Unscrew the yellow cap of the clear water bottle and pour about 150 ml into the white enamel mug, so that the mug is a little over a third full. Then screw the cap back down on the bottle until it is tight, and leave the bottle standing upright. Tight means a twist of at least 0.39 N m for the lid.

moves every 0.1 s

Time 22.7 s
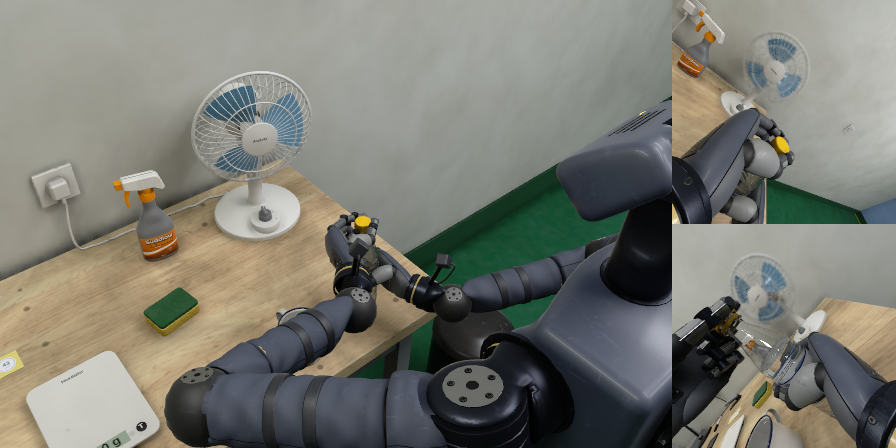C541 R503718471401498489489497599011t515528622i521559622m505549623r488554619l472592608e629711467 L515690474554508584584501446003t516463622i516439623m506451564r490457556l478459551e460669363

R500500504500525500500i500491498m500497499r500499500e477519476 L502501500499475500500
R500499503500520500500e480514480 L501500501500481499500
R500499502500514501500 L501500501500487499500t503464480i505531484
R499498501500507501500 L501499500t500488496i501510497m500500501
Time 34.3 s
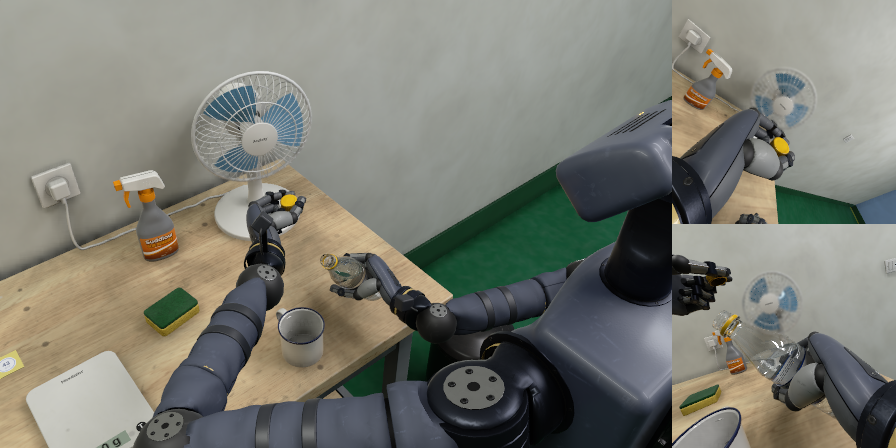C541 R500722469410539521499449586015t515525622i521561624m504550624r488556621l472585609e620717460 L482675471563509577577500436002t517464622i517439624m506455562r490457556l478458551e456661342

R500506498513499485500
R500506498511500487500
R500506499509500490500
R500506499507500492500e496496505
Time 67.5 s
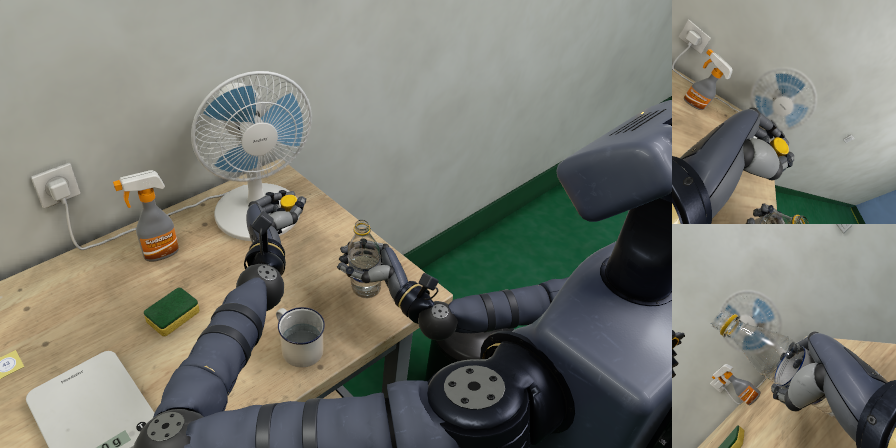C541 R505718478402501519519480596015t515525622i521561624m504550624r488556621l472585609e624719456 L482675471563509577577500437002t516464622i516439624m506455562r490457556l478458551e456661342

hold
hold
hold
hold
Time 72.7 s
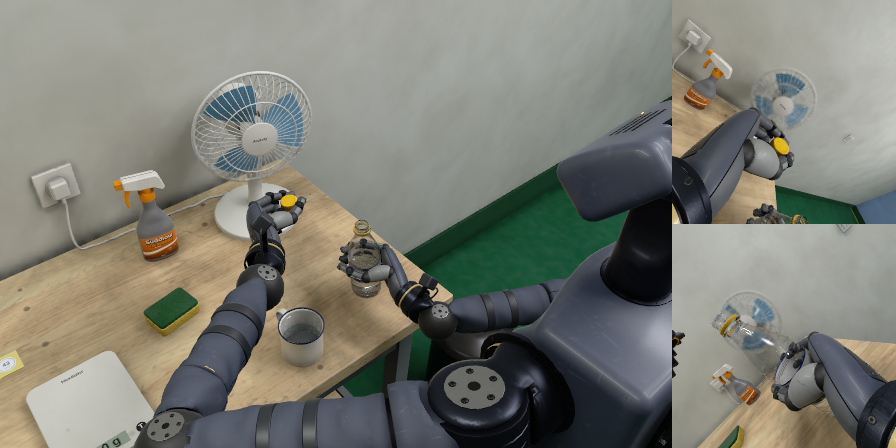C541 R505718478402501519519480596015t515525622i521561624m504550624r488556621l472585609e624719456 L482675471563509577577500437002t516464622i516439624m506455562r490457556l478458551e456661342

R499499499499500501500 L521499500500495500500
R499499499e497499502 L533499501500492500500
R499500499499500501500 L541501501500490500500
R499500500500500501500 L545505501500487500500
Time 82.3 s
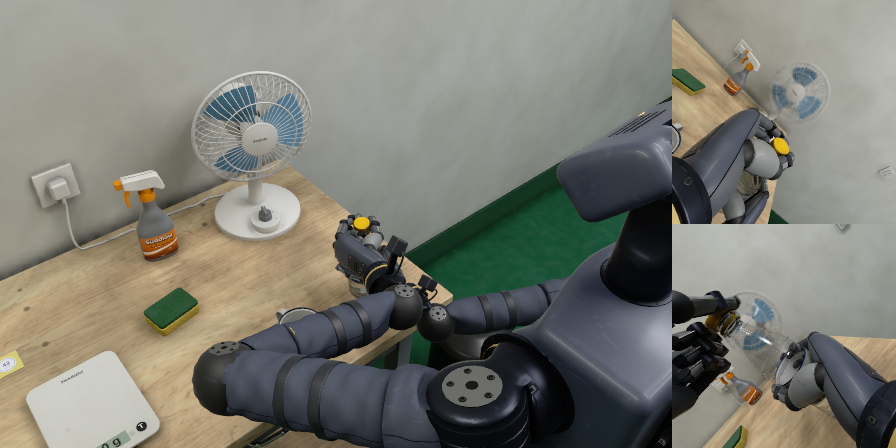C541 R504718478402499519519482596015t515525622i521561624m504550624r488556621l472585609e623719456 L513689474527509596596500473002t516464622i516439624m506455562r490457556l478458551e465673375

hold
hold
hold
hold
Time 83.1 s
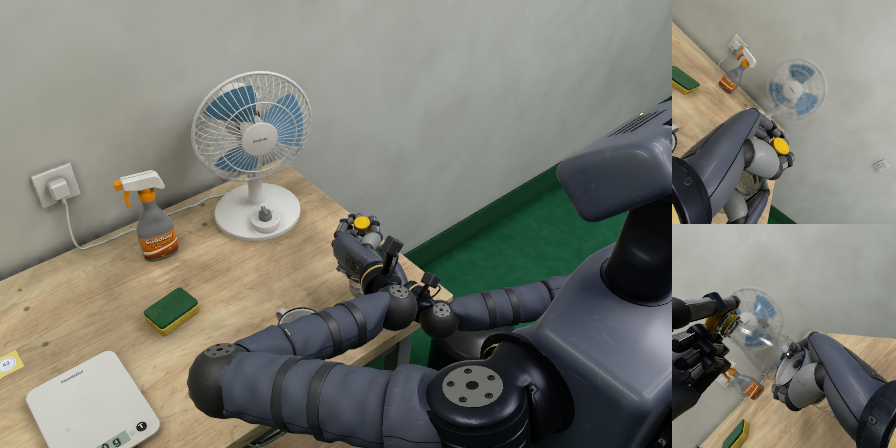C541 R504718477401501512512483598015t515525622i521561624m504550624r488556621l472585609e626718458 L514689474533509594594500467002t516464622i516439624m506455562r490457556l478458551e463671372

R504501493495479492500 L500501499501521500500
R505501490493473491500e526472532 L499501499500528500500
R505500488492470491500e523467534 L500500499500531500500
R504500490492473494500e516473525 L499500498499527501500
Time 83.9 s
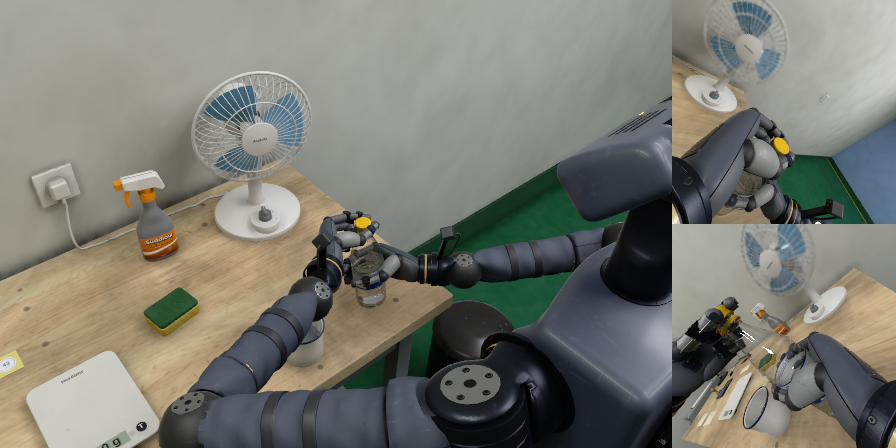C541 R507719467415509448448503585016t514524623i521560624m504549625r488556621l472585609e639704473 L516689472584512553553501415002t516464622i516439624m506455562r490457556l478458551e459673353

R499500496496488500500 L499501499499511503500e522554491
R499501497496490500500 L498502498499509503500
R499500497497490501500 L499501498499509502500
R499499497497490501500 L501500499500510502500
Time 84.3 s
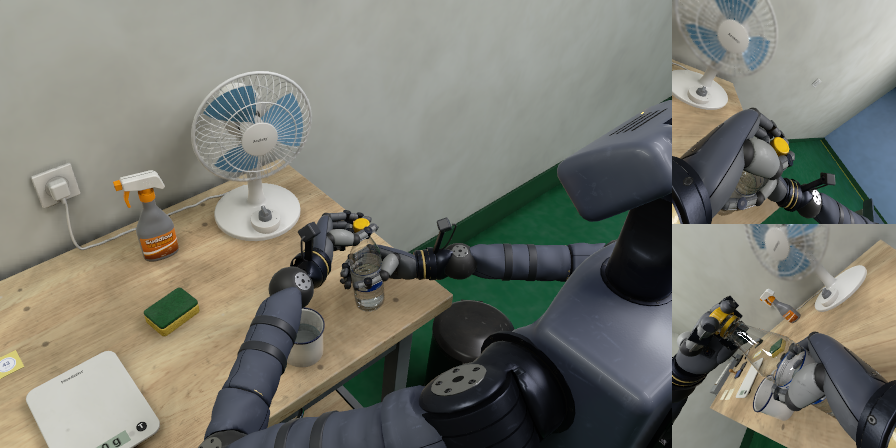C541 R507719465425505434435506575016t514524623i520560624m504549625r488556621l472585609e638711465 L515690471591516539540501408002t517464622i516439624m506454562r490457556l478458551e466689352

R499499498497490501500 L501500500500510503500
R499499498497488501500 L501500500500512503500
R498499496496480503500 L501500500500520505500
R498499495496471505500 L500500500500529507500
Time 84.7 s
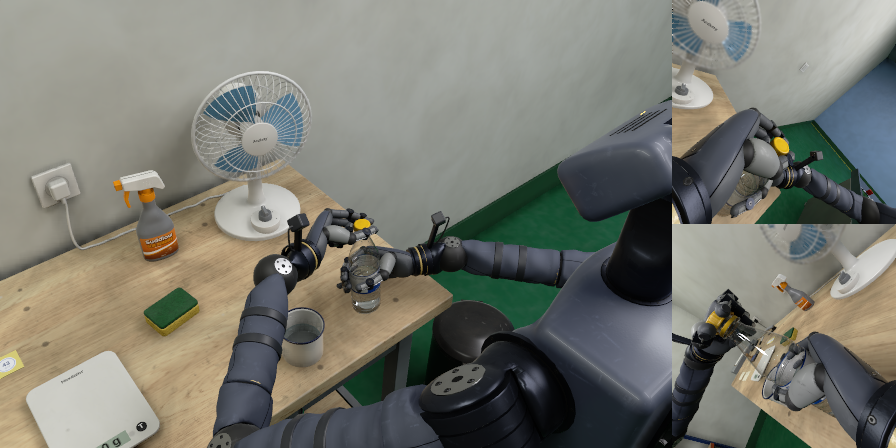C541 R507719462440499420420506560016t514524623i520560624m504549625r488556621l472585609e631714462 L515691470596521520520502402002t517464622i516439624m506454562r490457556l478458551e469692358

R498498497497470505500t505519496m501495497 L499499500500529506500
R500499499499475504500 L500500499501525504500
R502499499500481502500 L501499498501519502500
R502498499500486500500 L502499498500514501500t499487496i502511497
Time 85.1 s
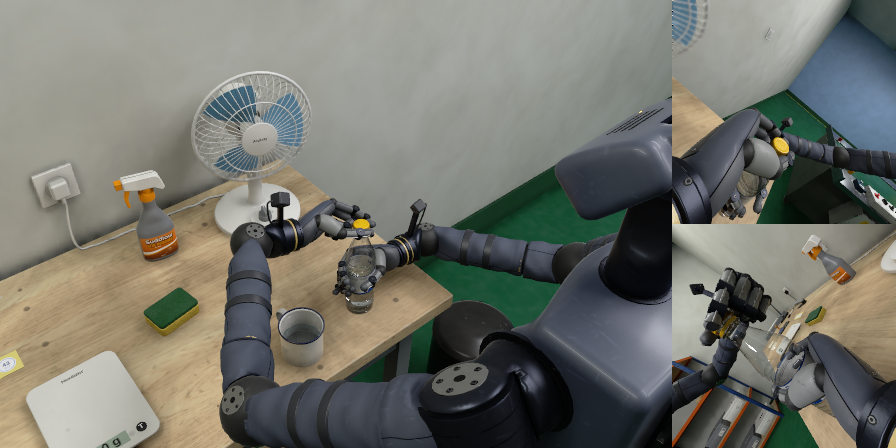C541 R509718461473493404404500527015t515525623i521560624m504548624r488556621l472585609e615711466 L515691469595527484483503402002t517464622i516439624m506454562r490457556l478458551e472689374

R501498499500492499500 L501499498500507501500t500496499i501504499
L500500499t500501500i500499500m500500501
L498500500t500502500i500498500
Rt504519496m500497499r500498499l499499500 L497499501499500499500t500503500i500498500
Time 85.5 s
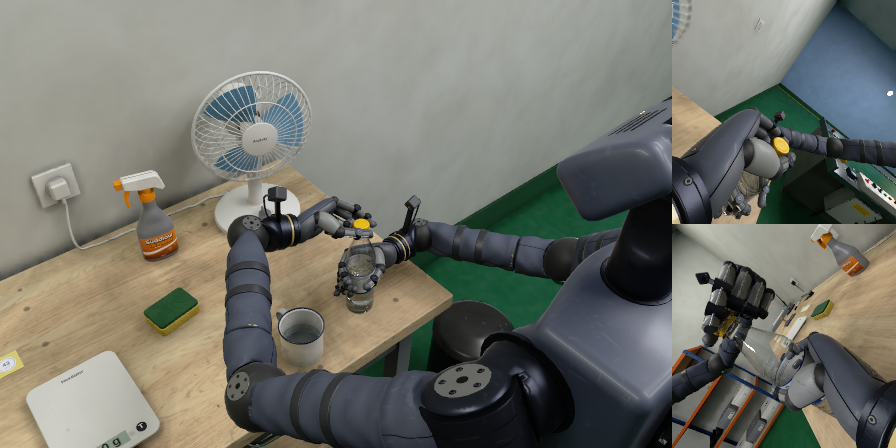C541 R509718460480493402402500520015t515525623i521560624m504548624r488556621l472585609e612710467 L514691469594528478477503403005t517466623i516436624m506454562r490457556l478458551e473688378

L496499502499500497500t500504500i500497500
L495500503498500495500t499516501i499486501m500502504r500502503l501502502
Rr500500501l501499500 L495501503497500493500t498517501i499481500m500502508r500501503l500501503
R500500500501501500500 L495500502497499492500t498514501i499486500r500502507l501502506
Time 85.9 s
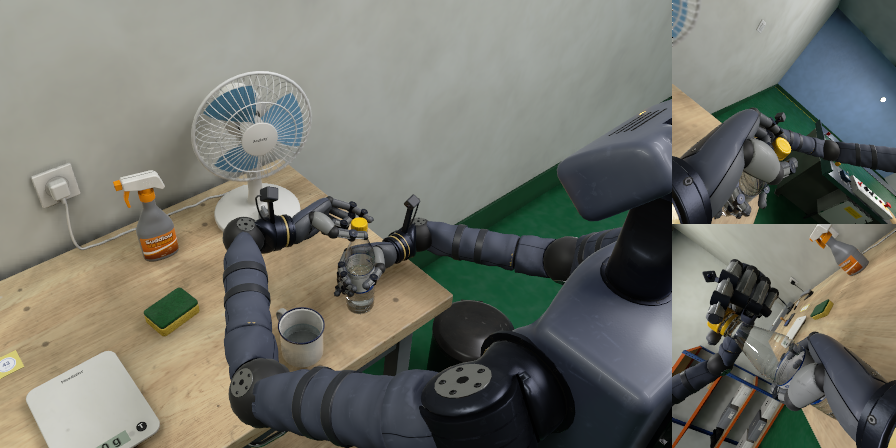C541 R509718461480493402402501520015t516525623i520561624m504549624r488555621l471583609e612710467 L512690470595520477477502403023t516478624i515424625m506456566r490458558l478460553e475688380

R500500500501505500500 L497500500497495493500t499507500i500496500m500500506r500500504
R499500500500510500500t502519496r500498499 L499500498498490494500m500500505r500501503l500500503
R497500500500516500500e524510493 L501500497499484495500r500500502l500500502e492513469
R496499500501521500500 L501500497499479496500t500501500r500500502l500500502
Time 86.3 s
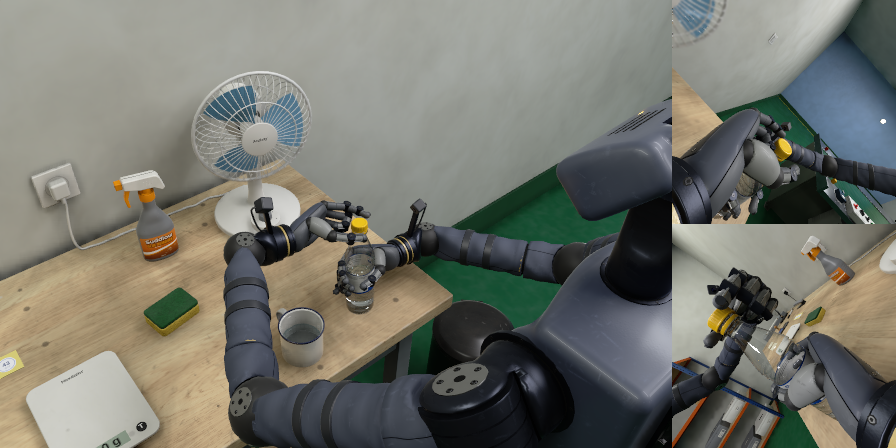C541 R508718461466493406406501534015t516525623i520561624m504549624r487555621l472583609e618713465 L512690470599511491491501400031t515485624i515420625m506457574r490459563l478460557e474692372

R495499502501528499500 L500501496499473498500i500501500r500500502
R495499503500532500500 L501500495500469500500r500500502
R497499503500529500500 L502499495500471500500
R497499503500525500500 L502499496500475500500r500501501
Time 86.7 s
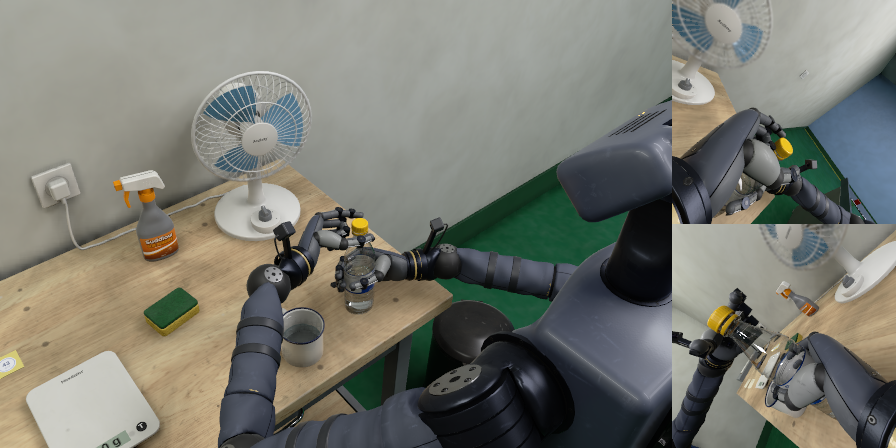C541 R504718463431494428428501569015t516525623i520561624m504549624r487555621l472583609e630719456 L512690470595510531531500405031t515485624i515421625m506457574r490459565l478461559e470696353

R497500504500523500500 L502499499500478500500
R497500504500518500500 L504497501501484499500
R498499502500512500500t501519495m500497499 L502497499501489499500e475446506
R499500502500509500500 L499499498501490499500
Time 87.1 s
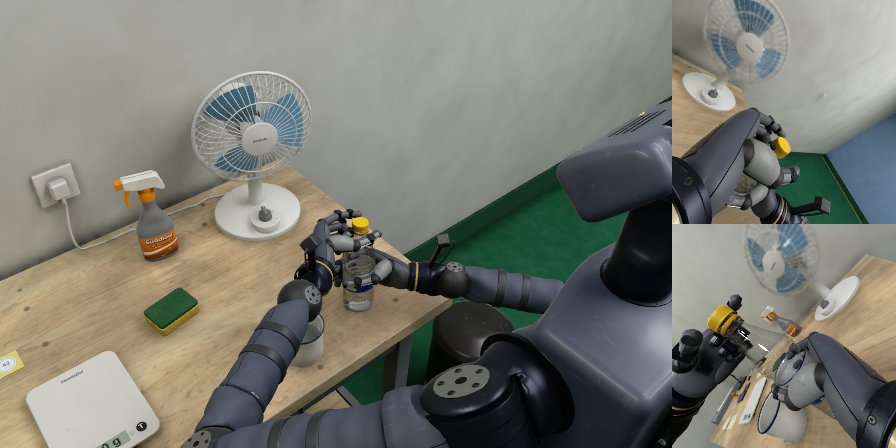C541 R503718466414494449449501586015t516525623i520561624m504549624r487555621l472583609e633722449 L513689471584508553554500416031t515485624i515421625m506457574r490460566l478461559e461679350

R500501502500509500500 L497501498500490500500e488459511
R499499501500509500500 L499502499499491500500
R499499501500509500500 L500501499499491500500
R499500501500509500500 L501501499500491500500
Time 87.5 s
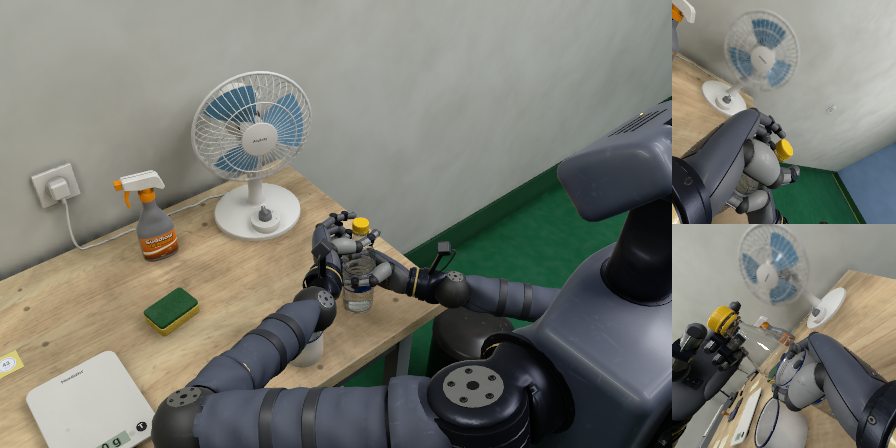C541 R502718467408494461461501592014t515526622i520561624m504549624r487555621l472583609e633724445 L512690470575508565565500424031t515485624i515421625m506457574r490460566l478461559e457666353

R499499502500511500500e496506485 L502500500500490501500
R499499503501520500500 L503499499500481500500
R499501505500528499500e482514457 L504499498500472500500
R500500505500529499500t501518497e480509468 L504501497500471500500
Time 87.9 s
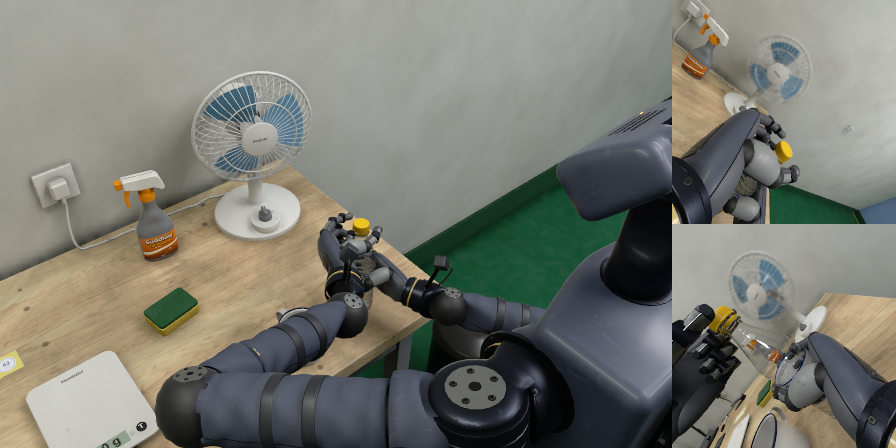C541 R501718470401494488488501599014t515526622i520561624m504549624r487555621l472583609e628729432 L512689471555508583584500445031t515485624i515421625m506457574r490460566l478461559e458665360

R501499505500525500500e481503484 L504501498500475500500
R500499504500519500500e484501495 L503501500500481500500
R500499503500514500500e487500501 L503500501500487500500
R500499501500508500500 L502500500500493500500e506511508
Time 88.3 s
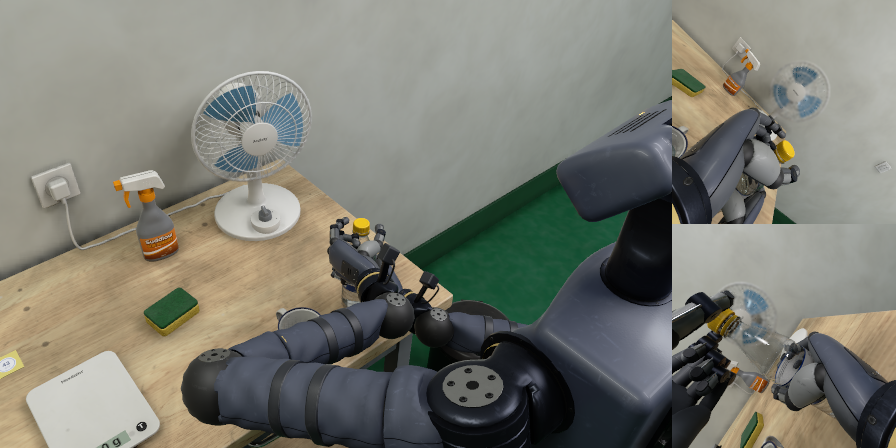C541 R502718473402494518518501598015t515525623i520561624m504549624r487555621l472583609e622730429 L512690471529509595596500471031t515485624i515421625m506457574r490460566l478461559e463671371

hold
L500499499
hold
hold
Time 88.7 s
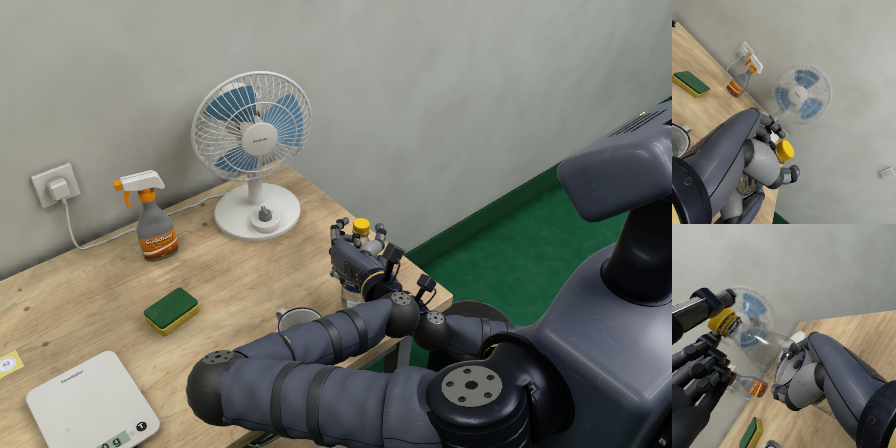C541 R502718473402494520520501598015t515525623i520561624m504549624r487555621l472583609e621729428 L512690470526509596596500473031t515485624i515421625m506457574r490460566l478461559e463673371

hold
hold
L500499501
hold
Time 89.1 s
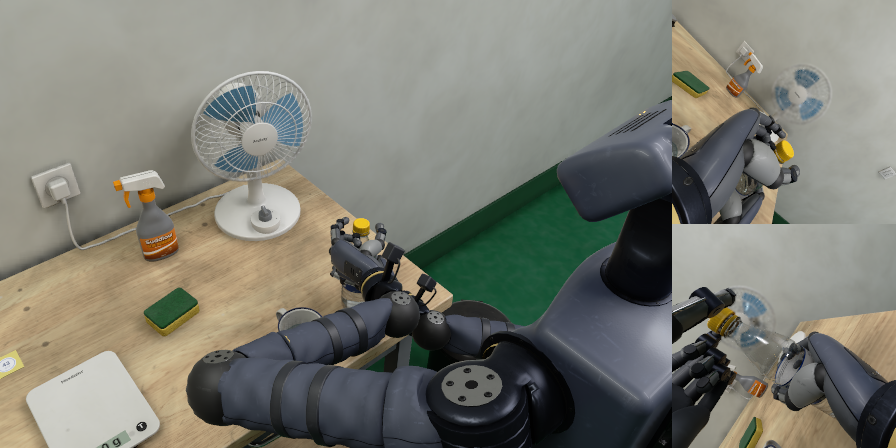C541 R502718473402494520520501598015t515525623i520561624m504549624r487555621l472583609e621729428 L512690471527509596596500473031t515485624i515421625m506457574r490460566l478461559e463673371

hold
hold
hold
L501500499
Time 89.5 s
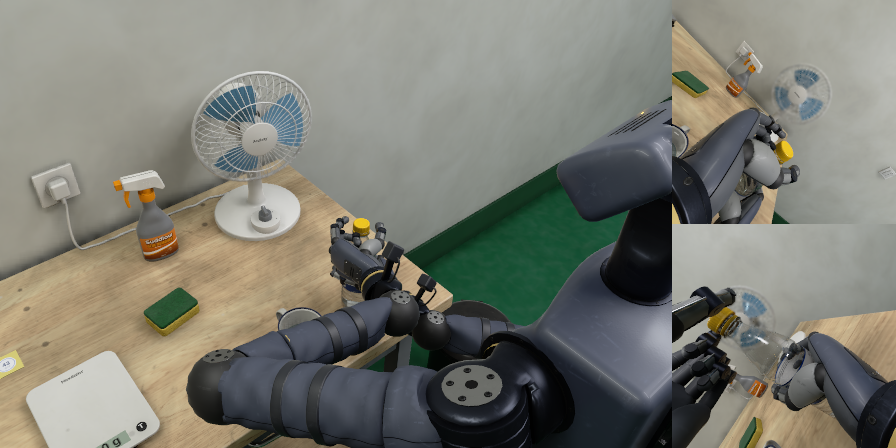C541 R502718473402494520520501598015t515525623i520561624m504549624r487555621l472583609e621729428 L512690471527509596596500473031t515485624i515421625m506457574r490460566l478461559e463673371

hold
hold
hold
hold
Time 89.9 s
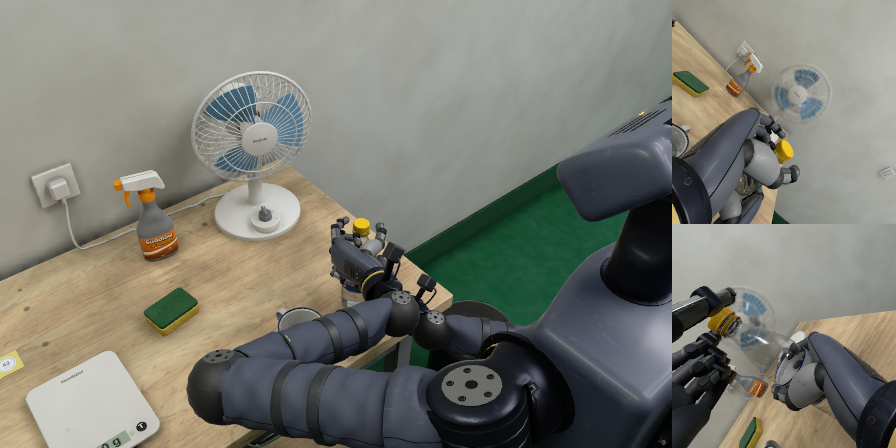C541 R502718473402494520520501598015t515525623i520561624m504549624r487555621l472583609e621729428 L512690471527509596596500473031t515485624i515421625m506457574r490460566l478461559e463673371

hold
hold
hold
hold
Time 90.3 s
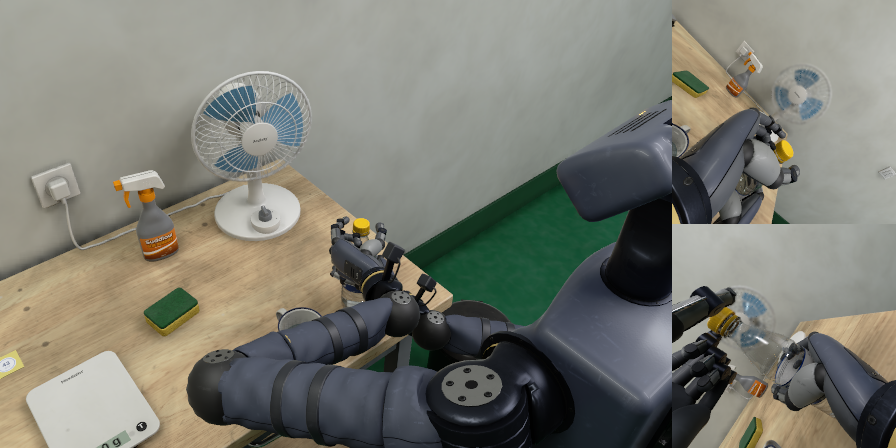C541 R502718473402494520520501598015t515525623i520561624m504549624r487555621l472583609e621729428 L512690471527509596596500473031t515485624i515421625m506457574r490460566l478461559e463673371

hold
hold
hold
hold
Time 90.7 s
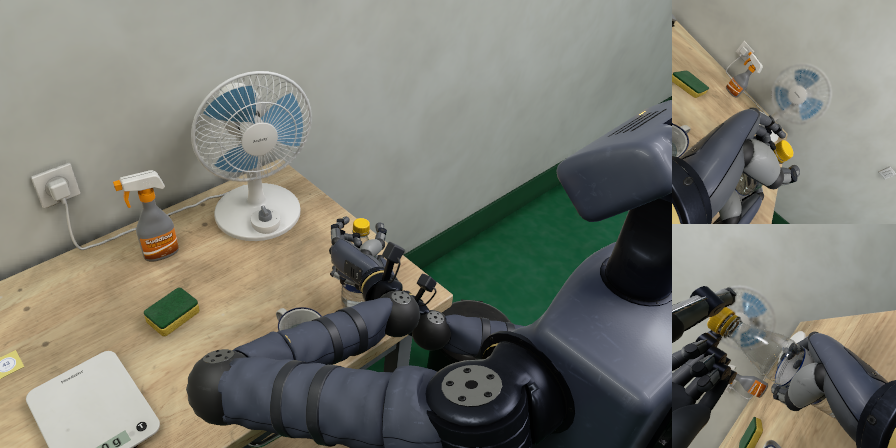C541 R502718473402494520520501598015t515525623i520561624m504549624r487555621l472583609e621729428 L512690471527509596596500473031t515485624i515421625m506457574r490460566l478461559e463673371

hold
hold
hold
hold
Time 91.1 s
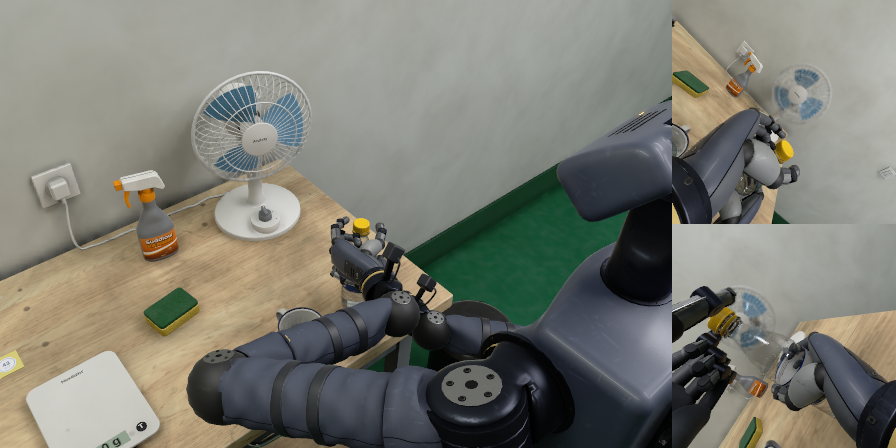C541 R502718473402494520520501598015t515525623i520561624m504549624r487555621l472583609e621729428 L512690471527509596596500473031t515485624i515421625m506457574r490460566l478461559e463673371

hold
hold
hold
hold
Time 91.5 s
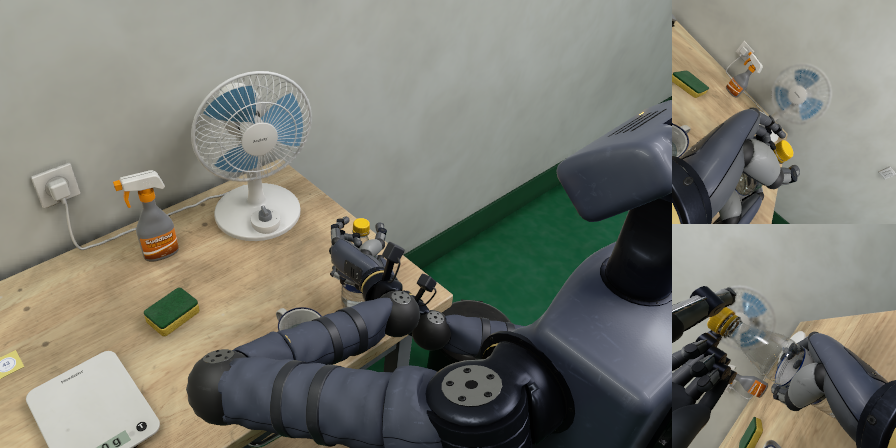C541 R502718473402494520520501598015t515525623i520561624m504549624r487555621l472583609e621729428 L512690471527509596596500473031t515485624i515421625m506457574r490460566l478461559e463673371

hold
hold
hold
hold
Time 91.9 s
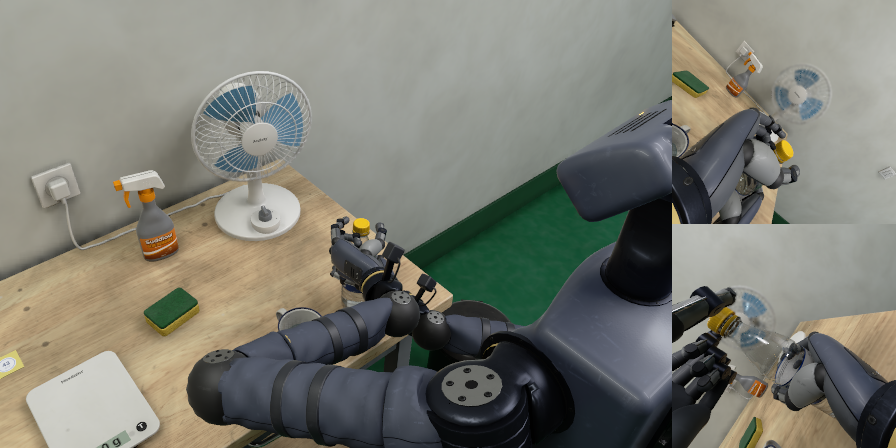C541 R502718473402494520520501598015t515525623i520561624m504549624r487555621l472583609e621729428 L512690471527509596596500473031t515485624i515421625m506457574r490460566l478461559e463673371

Rt501519495i500490497m500497499r500500501
hold
hold
Ri500491498m501497499r501497499
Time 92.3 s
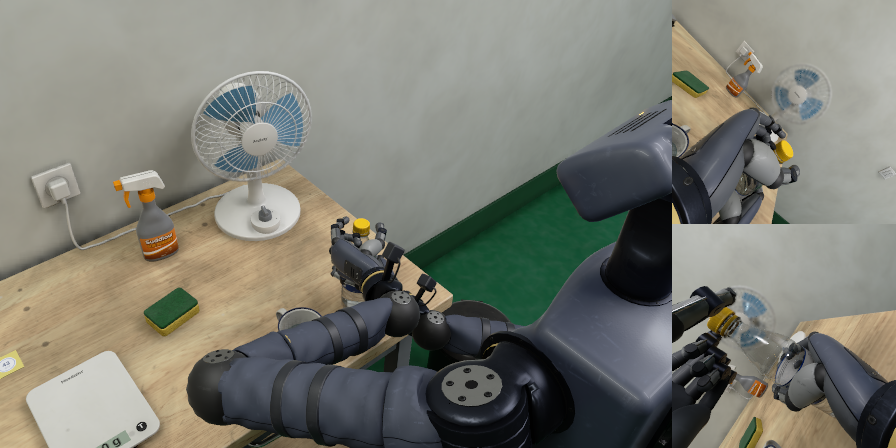C541 R502718473402494520520501598014t514526622i521560624m503549625r487556622l472583609e621729428 L512690471527509596596500473031t515485624i515421625m506457574r490460566l478461559e463673371

hold
hold
Rt503530490i499484495m501493497r500496498l500499500 L501500500
Rt504537485i499480492m501491495r500495498l500498500 L502500502
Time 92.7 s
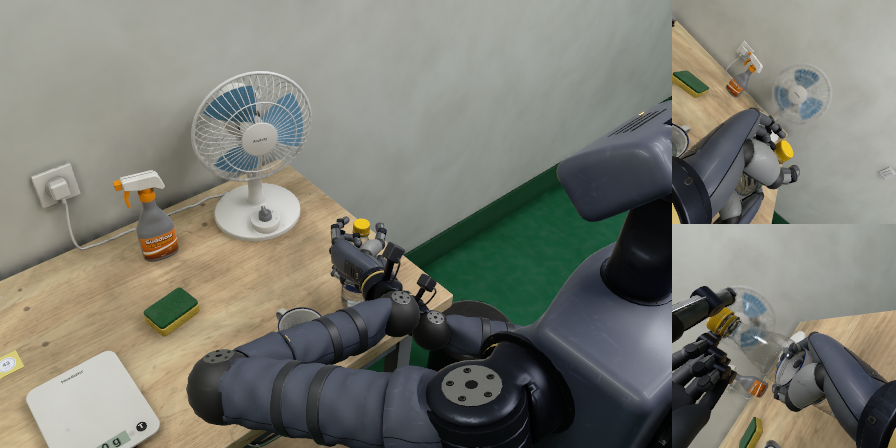C541 R502718473402494520520501598014t514526622i521560624m504549625r488555621l472583609e621729428 L512690471527509596596500473031t515485624i515421625m506457574r490460566l478461559e463673371

Rt505537485 L502501502
Rl500498500 L501501502
Ri499485494l500498500
hold
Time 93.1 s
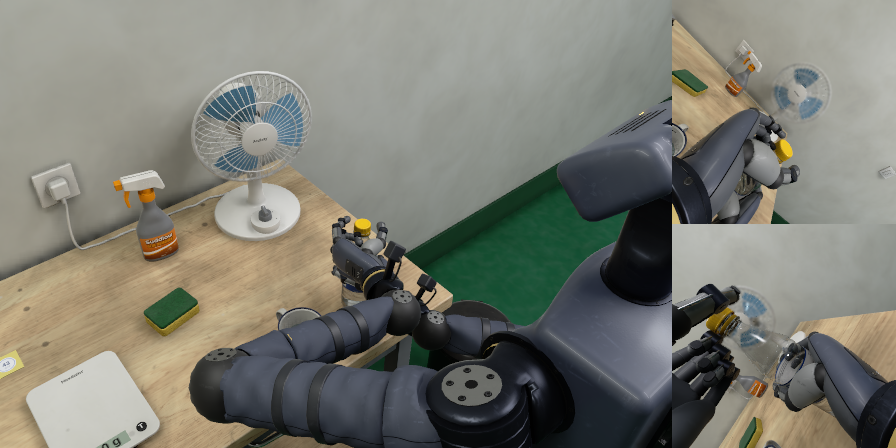C541 R502718473402494520520501598008t515528621i521556622m506547623r488554621l472580609e621729428 L512690472527509596596500473031t515485624i515421625m506457574r490460566l478461559e464673372

Lt500495500i500505500
hold
Rm499494498r501496498l500498500 Li500505500
L501500500t500497500i500504500
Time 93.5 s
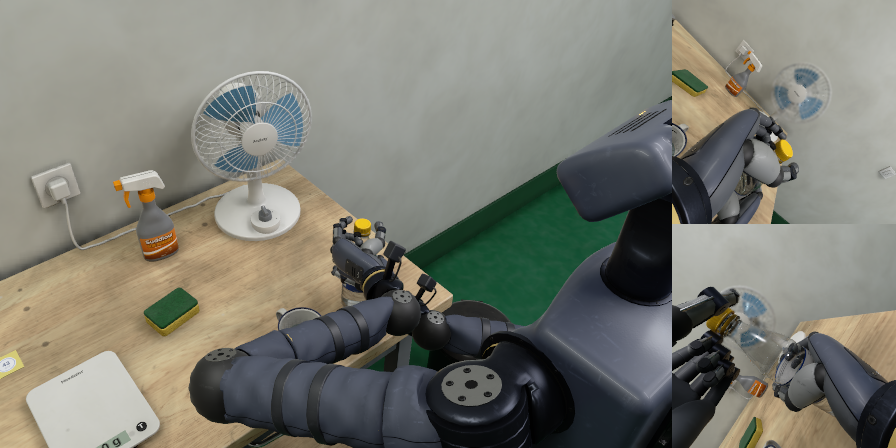C541 R502718473402494520520501598009t515528621i521556622m506547623r488553621l472579609e621729428 L512690472527509596596500473025t515481624i515425625m506457574r490460566l478461559e464673372

Lt500497500i500504500
Ri499486496r500498499l500499500 Li500504500
Lt500497500i500504500
Lt500497500i500504500
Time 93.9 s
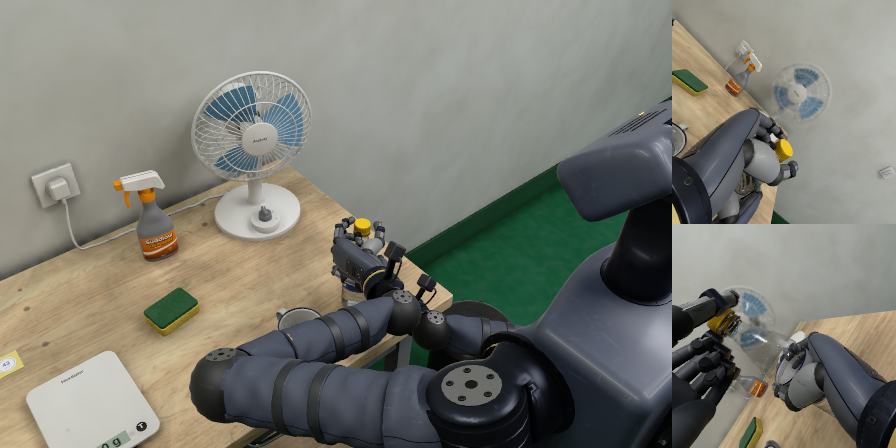C541 R502718473402494520520501598010t515528621i521558623m505547624r488553620l472578609e621729428 L513690472527509596596500473020t515478624i515430625m506457574r490460566l478461559e464673372

Ri499484494l500499500 Li500504500
Lt500497500i500504500
Lt500497500i500504500
Li500504500
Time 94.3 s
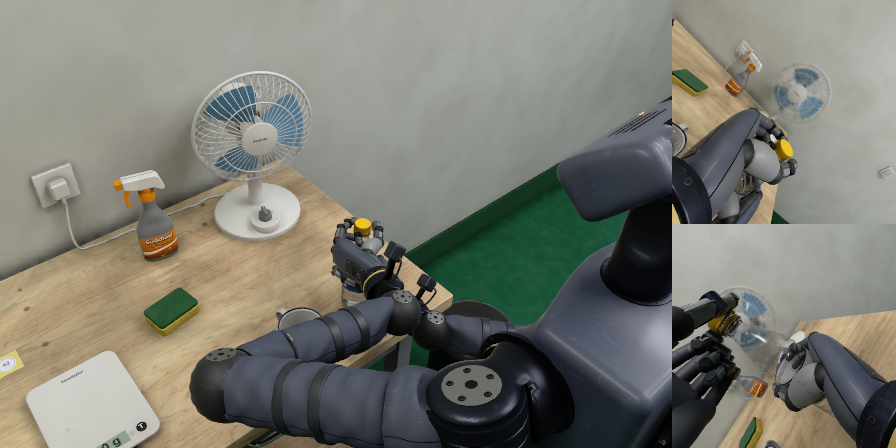C541 R502718473402494520520501598009t515528621i521557622m505547624r488553620l472577609e621729428 L513690472527509596596500473015t516475624i515434625m506457574r490460566l478461559e464673372

Lt499497500i500505500
Lt499497500i499499500
Lt500501500i500502499
Lt502484496i503518494m500500498r500500499l501500499
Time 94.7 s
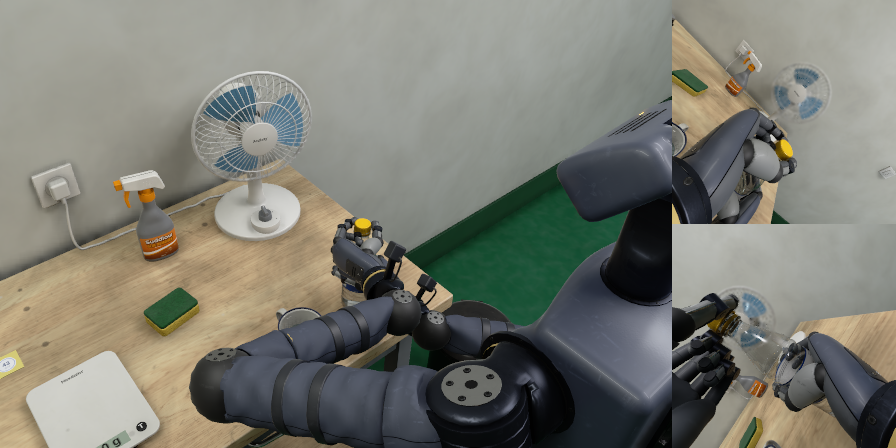C541 R502718473402494520520501598009t515528621i521557622m505547624r488553620l472577609e621729428 L513690472527509596596500473013t515473624i515435626m507457574r490460566l478461559e464673372

Lt503469488i506534485m500500497r500500497l501500497
Lt505459480i508540478m500500497
Lm500500497r500500497
Lt505460480m500500497r500500497l501500498
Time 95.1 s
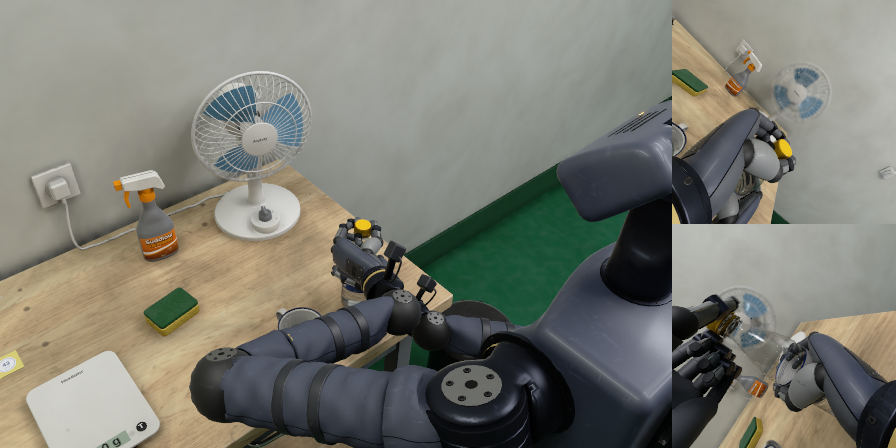C541 R502718472402494520520500598009t514528621i521557622m505547624r488553620l472577609e621729428 L513690472527509596596500473006t516469623i517441624m507456570r490460563l479461556e464673373

Lm500500497l501499498
L500499500t504462481m500500497r500500497l500499498
Lm500500497r500499497l500500498
L500500501
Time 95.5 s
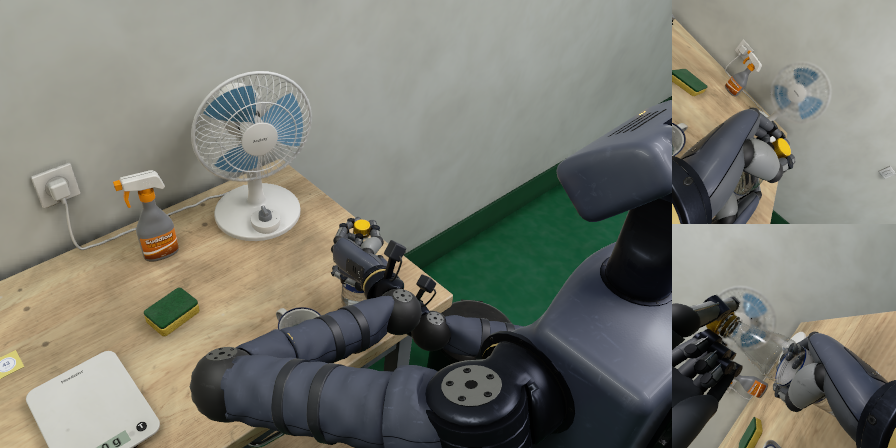C541 R502718472402494520520500598009t514528621i521557622m505547624r488553620l472577609e621729428 L513690472527509596596500473004t515468623i516441624m507456566r490460560l479460554e464673373

L500500501t505464482m500500497r500499497l500499498
Rt506535486i499486495m500493496r500499500l500499500 L500500502
hold
L500500501m500499499r500499499l500499499
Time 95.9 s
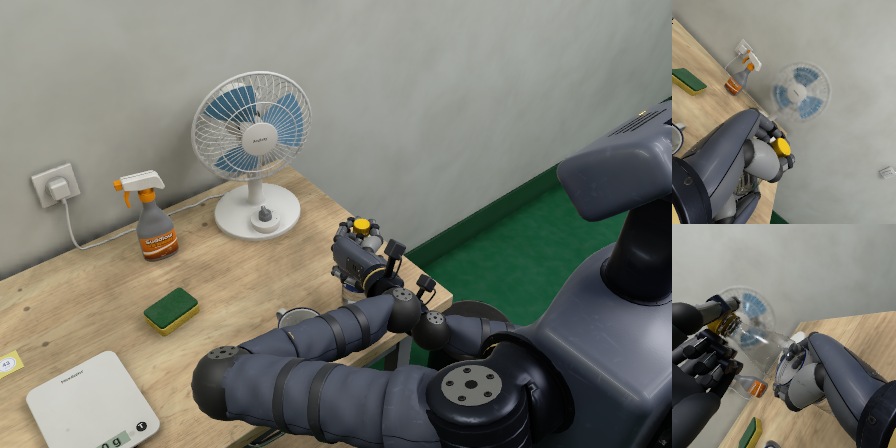C541 R502718473402494520520500598009t515528621i520557622m505547623r488553620l472577609e621729428 L513691473527509596596500473004t516467622i516441624m507456564r490459557l478459552e464673373

L500500501
L501500501
Lr499499499
L500499500
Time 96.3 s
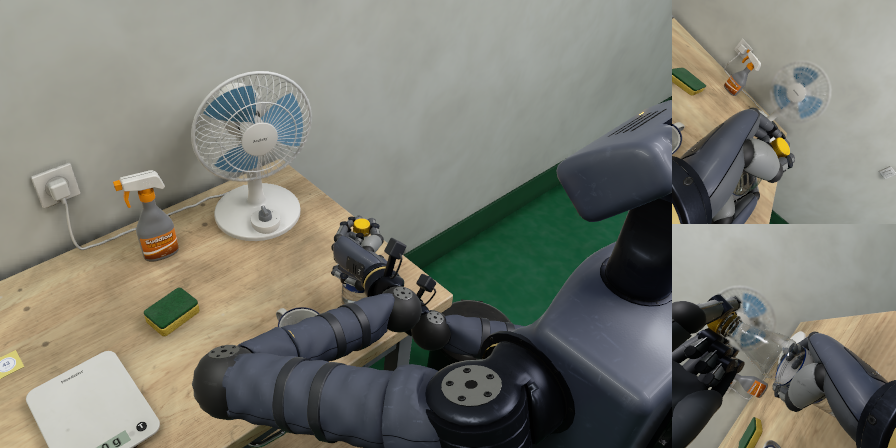C541 R502718473402494520520500598009t515528621i520557622m505547623r488554620l472576609e621729428 L513691474527509596596500473003t516466622i517443623m507454562r490458556l478458551e465674374

hold
Ri500485495m500494498r501497499l500499500
hold
hold
